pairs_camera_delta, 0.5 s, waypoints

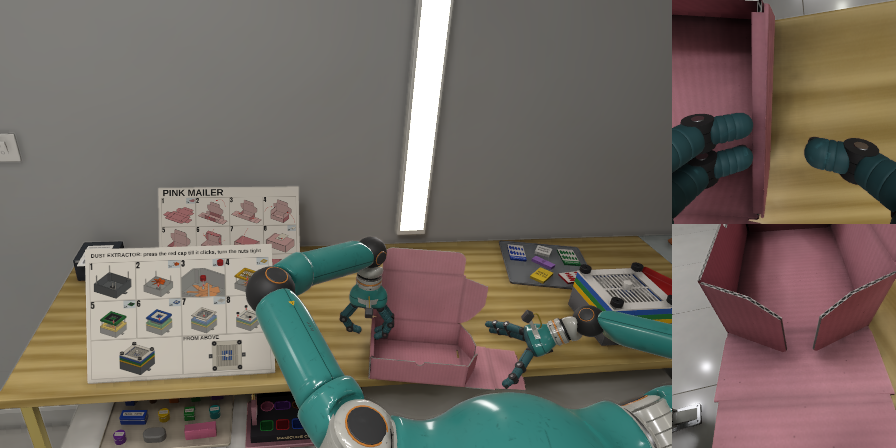R 384 321 1302, -86 41 31, 9 -47 88, 126, tips 0 -102 126, 12 101 130, -12 102 129. L 75 271 1325, -2 88 47, -100 -6 7, 31, tips 0 21 129, 12 -27 137, -12 -27 137. Base. Camera 944, 3 -88 -48

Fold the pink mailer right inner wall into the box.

R: position x=+0 y=+0 z=+0 thumb thumb_x=+0 thumb_y=+0 thumb_z=+0 index index_x=+0 index_y=+1 index_z=-1 middle middle_x=+0 middle_y=+0 middle_z=+0 | L: position x=+25 y=-16 z=-9 rotation rx=+0.1 ry=-0.2 rz=+0.5 grip=-7 thumb thumb_x=+0 thumb_y=+0 thumb_z=+0 index index_x=+0 index_y=+7 index_z=-6 middle middle_x=+0 middle_y=+7 middle_z=-6 | base forward=+0 left=+0 turn_left=+0.0
